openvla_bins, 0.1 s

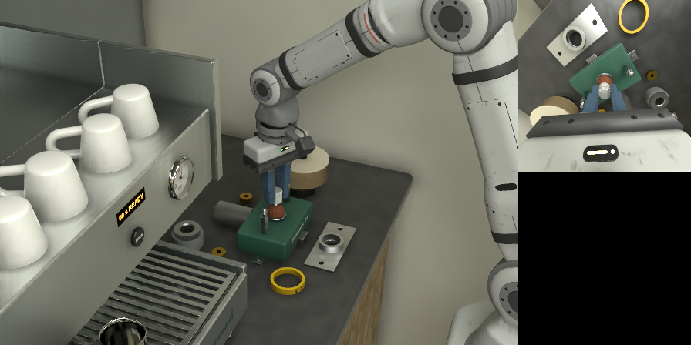R 30 38 1364, 1 84 54, -80 33 -50, 20. Base. Camera 864, 0 -84 -54

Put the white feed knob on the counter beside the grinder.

128 128 128 128 128 128 25 128 128 128
